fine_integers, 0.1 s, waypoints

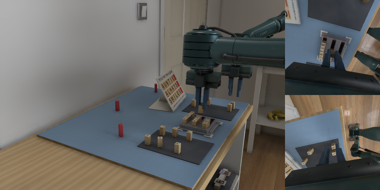R 383 -232 879, 0 0 -100, -100 0 0, 21. L 446 -20 885, 0 1 -100, -100 -2 0, 13. Base. Camera 152 860 1222, 50 -81 -31, -85 -52 -1
38275,-23177,87921,22233,-22196,-67,2080,44618,-2025,88465,-22343,22009,38,1280,0,0,0

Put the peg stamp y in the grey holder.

38345,-23075,87911,22231,-22189,50,2080,44608,-2193,86305,-22422,21978,-49,0,12,40,-1
